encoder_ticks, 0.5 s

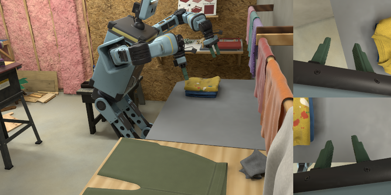R joints 134 51 -97 127 86 -88 59, 451 -214 1004, 28 -6 -96, 28 -95 14, 39. L joints 149 45 -119 104 93 -66 30, 574 242 1024, 37 -3 -93, -42 -90 -14, 47. Torso joints 405. Base. Camera 741 -1719 1512, -31 87 -38, 95 31 -7
3575,2628,944,3495,3028,1048,2716,39,3739,2562,697,3235,3104,1297,2392,47,405,0,0,2048

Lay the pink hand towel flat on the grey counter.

3569,2527,935,3484,2922,1055,2672,39,3746,2579,688,3293,2997,1333,2344,47,406,0,0,2048
